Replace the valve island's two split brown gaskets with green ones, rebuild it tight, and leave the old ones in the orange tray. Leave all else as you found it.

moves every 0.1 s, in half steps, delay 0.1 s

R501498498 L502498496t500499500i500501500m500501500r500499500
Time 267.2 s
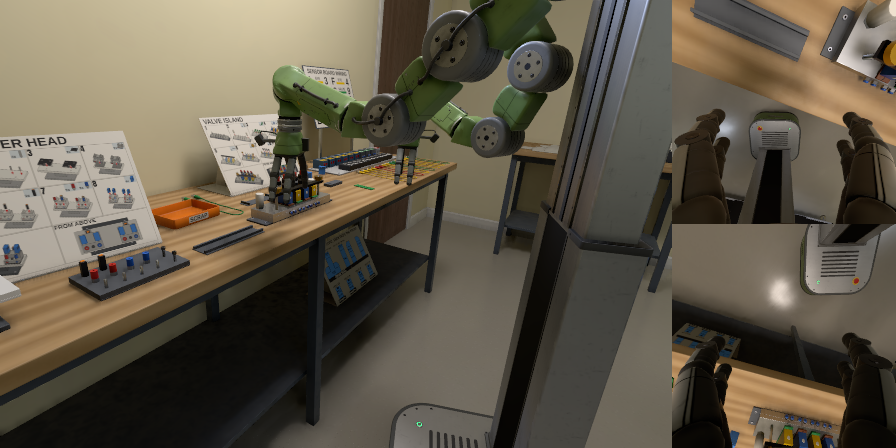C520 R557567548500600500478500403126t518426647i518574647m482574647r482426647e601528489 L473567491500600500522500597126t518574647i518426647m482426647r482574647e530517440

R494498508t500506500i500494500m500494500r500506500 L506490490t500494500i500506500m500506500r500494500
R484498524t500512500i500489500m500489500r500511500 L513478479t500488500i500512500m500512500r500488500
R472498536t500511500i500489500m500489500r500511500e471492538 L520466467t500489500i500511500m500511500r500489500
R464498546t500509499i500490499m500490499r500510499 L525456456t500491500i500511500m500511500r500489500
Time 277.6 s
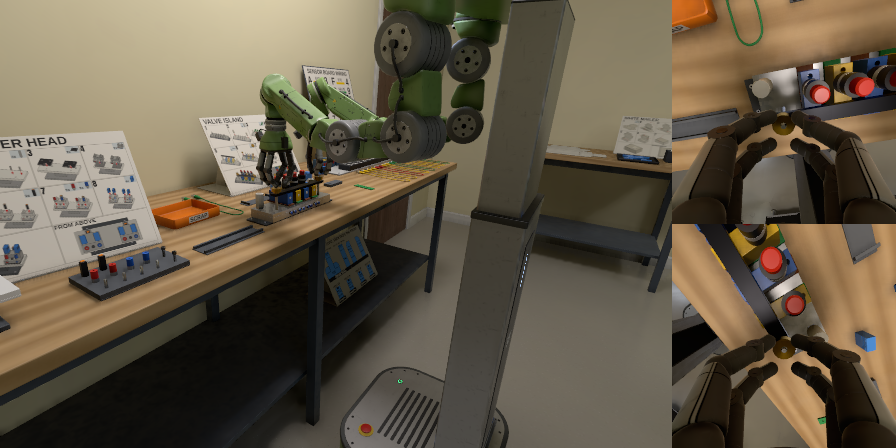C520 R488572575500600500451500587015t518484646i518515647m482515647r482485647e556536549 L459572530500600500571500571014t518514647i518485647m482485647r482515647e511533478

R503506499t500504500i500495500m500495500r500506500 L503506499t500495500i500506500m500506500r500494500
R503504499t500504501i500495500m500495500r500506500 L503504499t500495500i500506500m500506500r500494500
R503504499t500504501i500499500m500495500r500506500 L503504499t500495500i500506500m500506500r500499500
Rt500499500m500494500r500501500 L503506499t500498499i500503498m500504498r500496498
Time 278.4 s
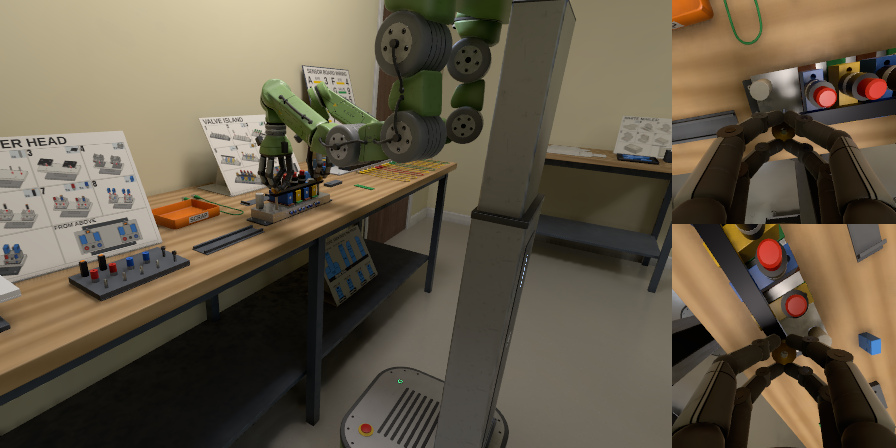C520 R488574575500600500451500587004t519490646i518509646m482506646r482493647e556538549 L459574529500600500570500571000t519506645i518493646m482494646r482507646e512535478

R503506499501474498500t499507497i500484493m500486493 L503506499500474500500
R503504499500446500500r500516492 L502506501498448499500
R503504499500418500500 L502504501499420497500
R503506499500398500500 L502504501501398498500
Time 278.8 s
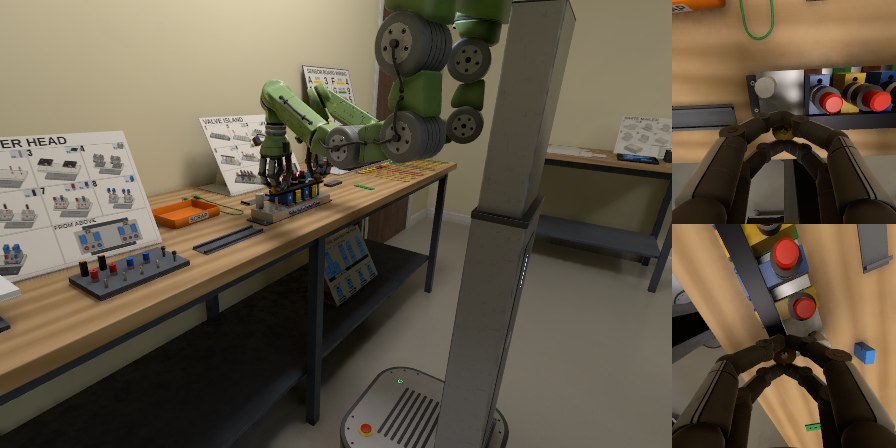C520 R488574575500600500435500576000t519495644i518507646m482505645r482494646e556538549 L459575529500600500556500583000t519501643i518495645m482496645r482506646e511536478

R503506499499388497500 L502504501500388500500
R503504499499386497500 L502506501500386500500
R503506499500386500500 L502506501500386500500
R504506500500384500500 L502506501498384499500
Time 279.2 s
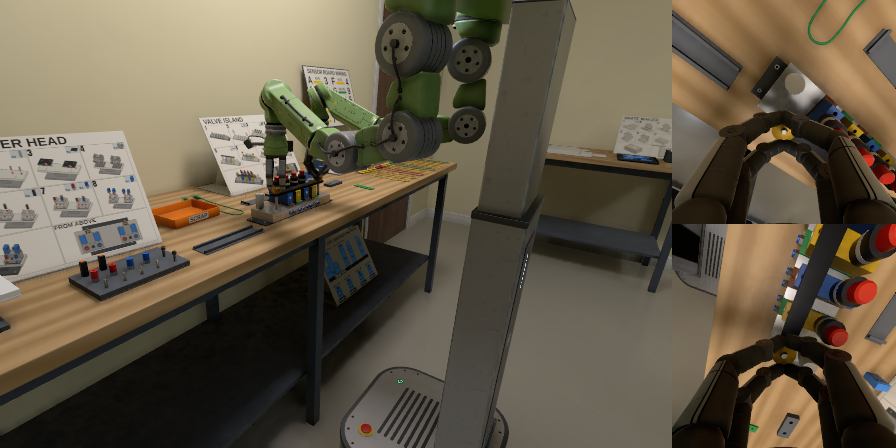C520 R488574575500600500400500508000t519495644i518507646m482505645r482494646e557534548 L459574529500600500481499598000t520501643i518495646m482496645r482505645e510539479

R504504500501384498500 L500506500499386497500
R503506499501386498500 L501506498501386498500
R504506500500386500500 L503506499500384500500
R504504500500386500500 L503506499498384499500
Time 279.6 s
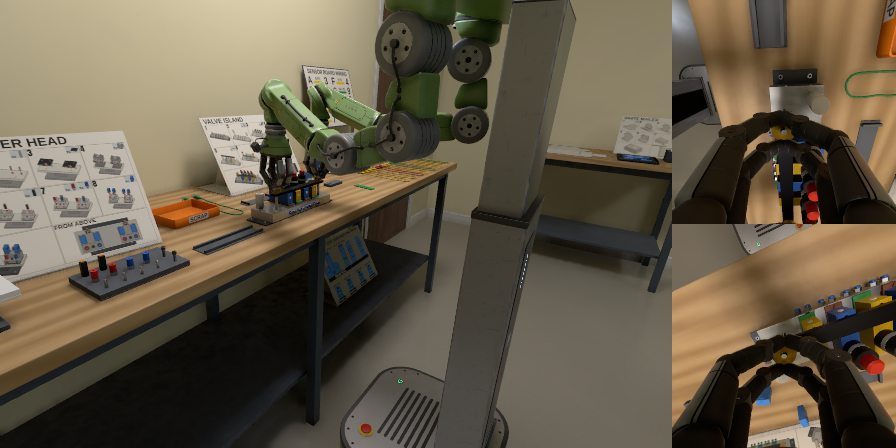C520 R488574575500600500428500431000t519495644i518507646m482505645r482494646e558530548 L459574529500600500414500551000t520501643i518495646m482496645r482505645e510540479

R504506500501386498500 L501506498498386499500
R504506500501386498500 L501506498500386500500
R504506500501384498500e500498500 L501506498500386500500
R504506500500384500500 L501506498501386498500
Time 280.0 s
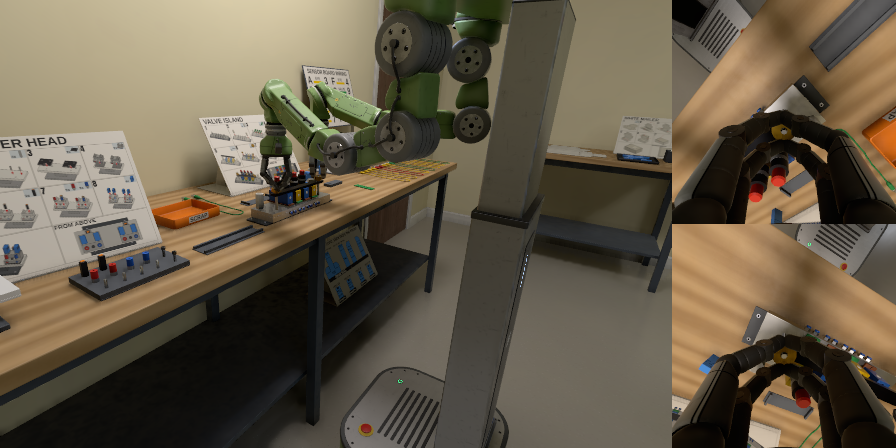C520 R488574575500600500503500400000t519495644i518507646m482505645r482494646e559527548 L459574530500600500405500469000t520501643i518495646m482496645r482504645e510540479

R504504500500386500500r500517492e500504500 L503506499500386500500
R504504500501386498500e499508502 L503506499500384500500
R504506502501384498500 L503506499500384500500
R504506502500386500500e500502500 L503506499500386500500
